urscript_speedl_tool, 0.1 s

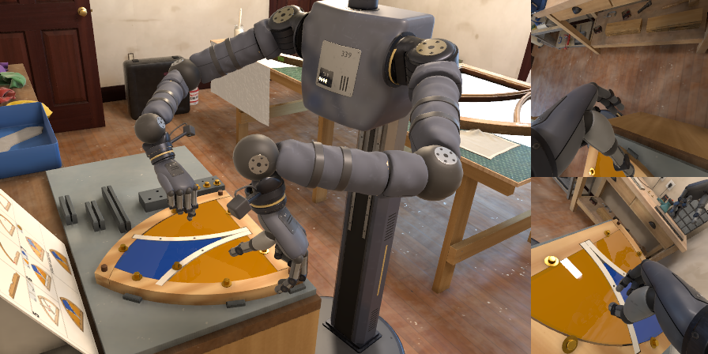R -176 664 1035, 1 100 -3, 69 -3 -72, 12, tips 15 28 124, 15 65 125, 7 44 74, -10 41 66, -21 39 59. L 23 561 675, -32 94 10, -90 -34 29, 84, tips 3 26 115, 21 -73 126, 2 -74 126, -10 -40 67, -22 -39 60. Base. Camera 761, 2 47 88, 100 -3 0

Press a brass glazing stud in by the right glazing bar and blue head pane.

speedl(in_tool([0.205, -0.192, -0.009, 0.01, 0.01, -0.29]), a=5) # right
rq_move(223) # right
set_thumb([0.000, 0.000, 0.000]) # right
set_index([0.000, 0.000, 0.000]) # right
set_middle([0.000, 0.000, 0.000]) # right
set_ring([0.000, 0.000, 0.000]) # right
set_little([0.000, 0.000, 0.000]) # right
speedl(in_tool([0.000, 0.000, 0.000, 0.00, 0.00, 0.00]), a=5) # left
rq_move(33) # left
set_thumb([0.000, 0.000, 0.000]) # left
set_index([0.000, 0.000, 0.000]) # left
set_middle([0.000, 0.000, 0.000]) # left
set_ring([0.000, 0.000, 0.000]) # left
set_little([0.000, 0.000, 0.000]) # left
set_base([0.000, 0.000, 0.00])
